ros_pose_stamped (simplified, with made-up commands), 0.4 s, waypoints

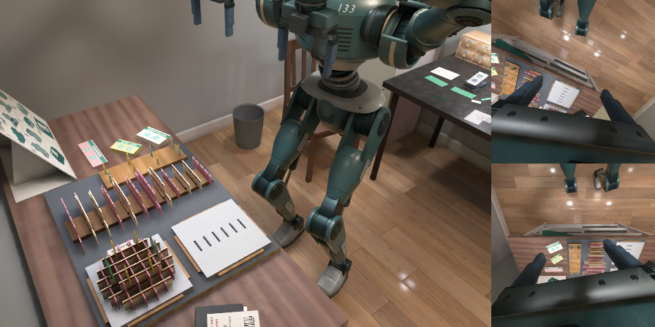R 372 -187 379, 0 0 -100, 0 100 0, 110. L 396 129 384, 0 0 -100, 0 100 0, 110. Base. Camera 1086 584 771, -57 -52 -64, -68 74 0
right_pose: {position: {x: 0.3718, y: -0.1869, z: 0.3789}, orientation: {x: 0.000, y: 1.000, z: 0.000, w: 0.001}}
right_gripper: {position: 0.1100}
left_pose: {position: {x: 0.3962, y: 0.1288, z: 0.3837}, orientation: {x: -0.001, y: 1.000, z: 0.000, w: 0.001}}
left_gripper: {position: 0.1100}
base: {forward: 0.0000, left: 0.0000, turn_left: 0.000}

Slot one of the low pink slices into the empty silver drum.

right_pose: {position: {x: 0.3721, y: -0.1870, z: 0.3789}, orientation: {x: 0.000, y: 1.000, z: 0.000, w: 0.000}}
left_pose: {position: {x: 0.3965, y: 0.1287, z: 0.3836}, orientation: {x: -0.001, y: 1.000, z: 0.000, w: 0.000}}
base: {forward: 0.1033, left: 0.0642, turn_left: -0.027}
